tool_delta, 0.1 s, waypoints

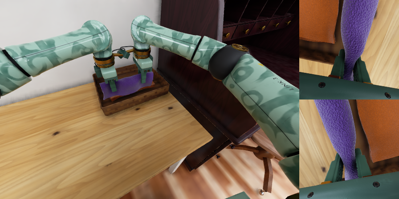R -38 310 445, -5 100 6, -42 -8 91, 24. L -165 311 380, -4 100 7, 41 8 -91, 16. Base. Head -14 46. Camera 1238, 0 72 70, 100 0 0

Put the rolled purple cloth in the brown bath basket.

R465552501495500494499 L537458503504500495498 B500500500 E501500
